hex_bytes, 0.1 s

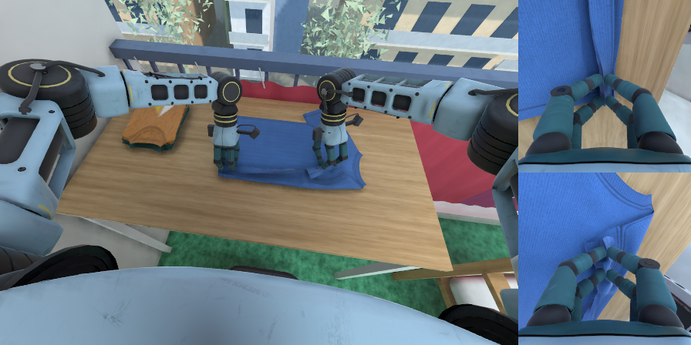R 205 521 334, 12 93 -34, 33 -36 -87, 0, tips 18 -5 131, 19 10 130, -19 9 129, -19 -5 129. L -95 531 329, -5 91 -41, -13 -41 -90, 0, tips 19 6 132, 19 -10 131, -19 -8 132, -19 8 132. Base. Head 8 60. Camera 561, 0 87 50, 100 0 0

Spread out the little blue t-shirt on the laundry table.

8137D98107E98087E6FFF8008008008008008008008008008008008007FA7FA807800800800FFF800800800800800800800800800800800800800800800800800
